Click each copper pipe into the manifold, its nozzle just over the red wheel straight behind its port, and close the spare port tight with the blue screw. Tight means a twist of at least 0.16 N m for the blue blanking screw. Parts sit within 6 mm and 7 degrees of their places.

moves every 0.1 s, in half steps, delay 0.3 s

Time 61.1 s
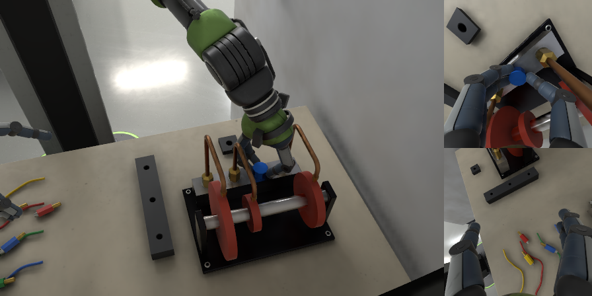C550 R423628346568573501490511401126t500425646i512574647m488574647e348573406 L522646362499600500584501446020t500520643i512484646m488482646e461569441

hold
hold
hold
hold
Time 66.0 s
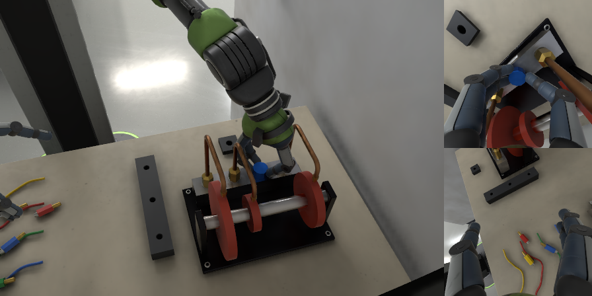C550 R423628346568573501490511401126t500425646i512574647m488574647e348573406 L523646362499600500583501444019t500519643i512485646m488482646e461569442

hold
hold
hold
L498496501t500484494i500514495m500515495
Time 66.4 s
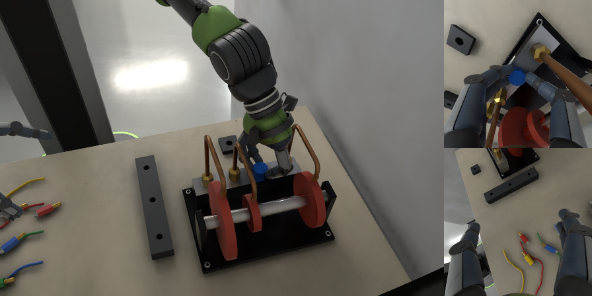C550 R423628346568573501490511401126t500425646i512574647m488574647e348573406 L523646362500600500572500431019t500519643i512485645m488482646e461569443

Lt500495498i500505498m500505498
Lt500501500i500499500m500499500
L497492500t500502500i500498500m500498500
L497474500t500503500i500497500m500497500
L496456505t500503500i500497500m500497500
L486442525494494499500
L474442549488486497500t500500501i500495500m500497500
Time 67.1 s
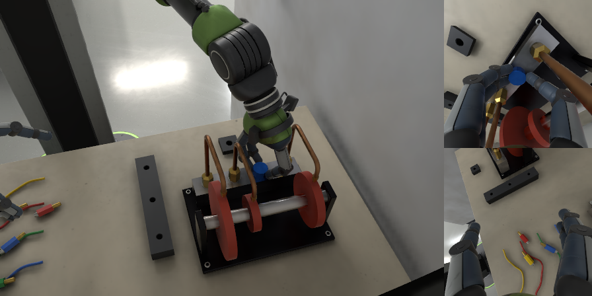C550 R423628346568573501490511401126t500425646i512574647m488574647e348573406 L523646362500600500571500430023t500522643i512483646m488480646e461569443

L459442575479478495500t500501501i500495500m500497500
L451440591475474493500t500502501i500495500
L450442594475474493500
L453446587476476495500t500502501
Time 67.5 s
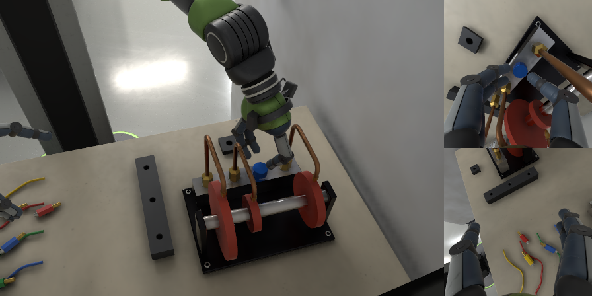C550 R423628346568573501490511401126t500425646i512574647m488574647e348573406 L521638365501600497573498432029t500524644i512480646m488477646e457572448

L462456570480480497500
L471468554485484496500t500501501
L482480533m500499500
L490490517496494498500
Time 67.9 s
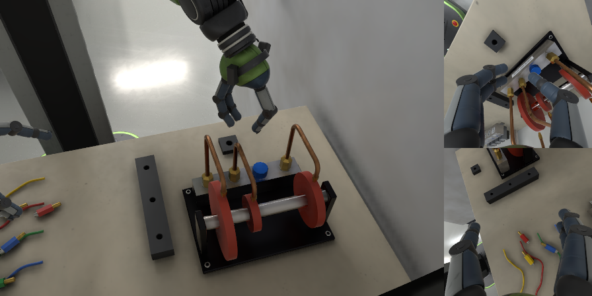C550 R423628346568573501490511401126t500425646i512574647m488574647e348573406 L513629379506598484581486444034t500526645i512475646m488475646e444577467

hold
hold
hold
hold
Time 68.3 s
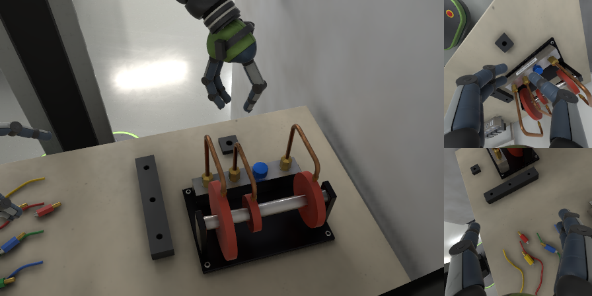C550 R423628346568573501490511401126t500425646i512574647m488574647e348573405 L510625385509597477585481451035t500527646i512475646m488474646e437577475

hold
hold
hold
hold
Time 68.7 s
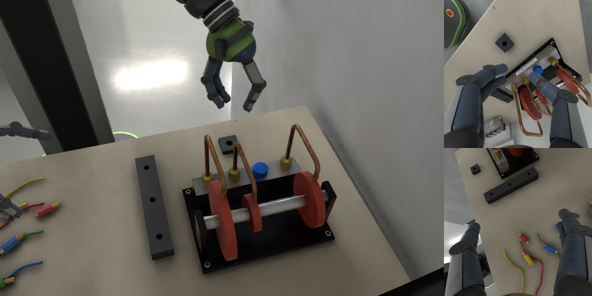C550 R423628346568573501490511401126t500425646i512574647m488574647e348573405 L510625385509597478585481451035t500527646i512475646m488474646e437577475

hold
hold
hold
hold
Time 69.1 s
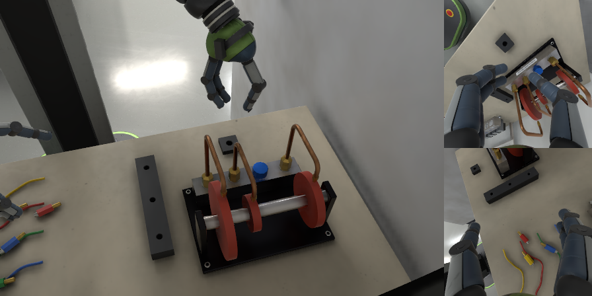C550 R423628346568573501490511401126t500425646i512574647m488574647e348573405 L510625385509597478585481451035t500527646i512475646m488474646e437577475

done
